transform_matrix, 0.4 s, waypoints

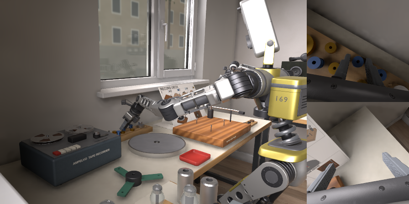R 549 -404 951, 54 -14 -83, -24 -97 0, 110. L 673 363 770, 53 26 -81, 45 -89 0, 35. Base. Camera -435 1052 1172, 76 -62 -19, -63 -77 1
right matrix: 0.804 -0.243 0.543 0.549 -0.201 -0.970 -0.135 -0.404 0.559 -0.001 -0.829 0.951; gripper: 0.110
left matrix: 0.724 0.448 0.525 0.673 0.363 -0.894 0.263 0.363 0.587 0.000 -0.809 0.770; gripper: 0.035
base: 0.000 0.000 0.000

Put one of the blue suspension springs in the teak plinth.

right matrix: 0.804 -0.243 0.543 0.549 -0.202 -0.970 -0.135 -0.404 0.559 -0.001 -0.829 0.951
left matrix: 0.722 0.452 0.524 0.673 0.366 -0.892 0.266 0.363 0.587 0.000 -0.809 0.770; gripper: 0.009
